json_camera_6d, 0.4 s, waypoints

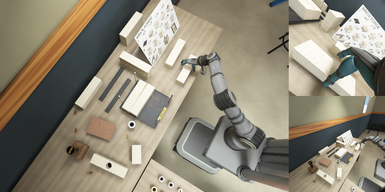R 304 -200 1260, -4 33 94, -87 -48 13, 81, tips 12 -10 103, 17 88 104, 3 89 105. Base. Camera 1243, 0 -27 -96
{"arm": {"position": [0.304, -0.200, 1.260], "rotation": [-0.500, 0.813, -0.299, -0.865, -0.484, 0.132], "gripper": 0.081, "thumb": [0.012, -0.010, 0.103], "index": [0.017, 0.088, 0.104], "middle": [0.003, 0.089, 0.105]}, "base": [0.000, 0.000, 0.000]}

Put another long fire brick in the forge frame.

{"arm": {"position": [0.304, -0.194, 1.280], "rotation": [-0.500, 0.813, -0.299, -0.865, -0.483, 0.133], "gripper": 0.055, "thumb": [0.013, 0.005, 0.105], "index": [0.017, 0.071, 0.106], "middle": [0.003, 0.070, 0.105]}, "base": [0.000, 0.000, 0.000]}
